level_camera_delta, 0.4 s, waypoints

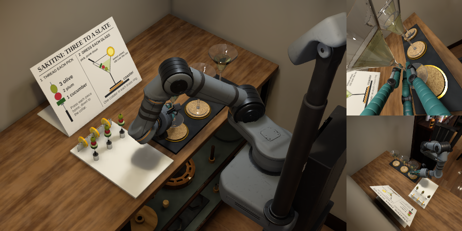R 12 1269 1236, 34 49 80, 92 1 -39, 15. Camera 1369, 1 73 69, 100 -1 0

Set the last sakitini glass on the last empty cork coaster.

R508505471499501500495
